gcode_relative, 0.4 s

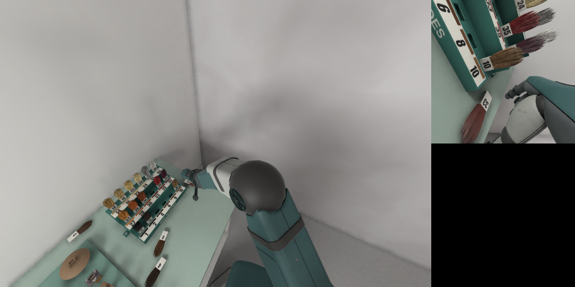R 372 551 42, 47 8 -88, -2 100 8, 72, tips 15 -12 123, 15 106 124, 7 44 74. Base. Head 28 42. Camera 14 213 727, 66 35 -67, 47 -88 0

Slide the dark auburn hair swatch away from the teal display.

G91 G1 X-15.3 Y-2.2 Z-0.5 A-3.6 B-3.7 C5.9 S71.5
